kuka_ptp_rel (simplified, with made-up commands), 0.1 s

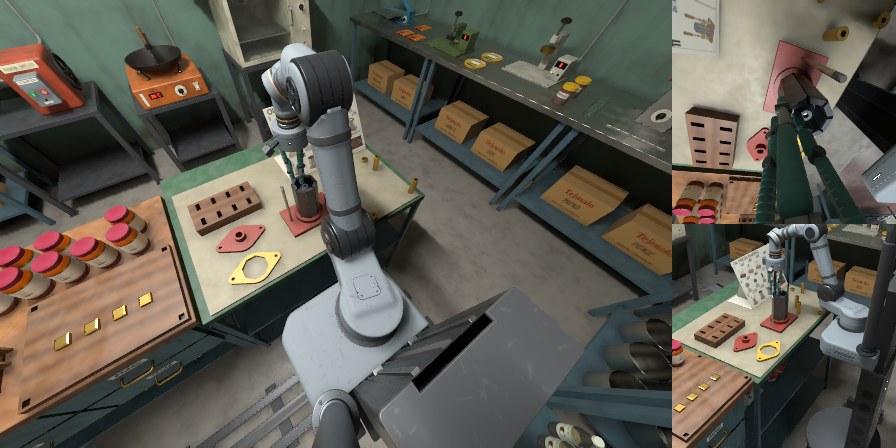R joints 17 -11 17 102 -20 73 4, 543 -80 191, -1 1 -100, -52 -86 0, 27. Torso joints 725. Base. Camera -1 129 747, 46 -31 -83, -56 -83 0

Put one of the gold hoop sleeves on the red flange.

PTP_REL {A1 -0.01, A2 -0.01, A3 -0.48, A4 -0.96, A5 -0.62, A6 1.77, A7 -0.57}
